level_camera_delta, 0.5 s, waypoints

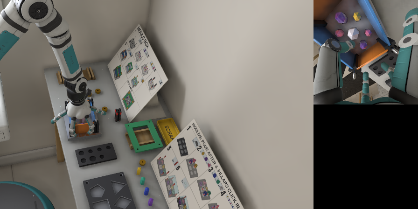R -142 1263 1024, 8 100 -4, 29 -6 -96, 92, tips 0 -54 147, 112 -36 130, 31 43 147, -32 44 147, -112 -37 129. Base. Camera 1335, 11 72 68, 99 -15 0

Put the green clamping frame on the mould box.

R500500500500500500542t500478500i500500500m513519500r487519500l500500500 B500500500
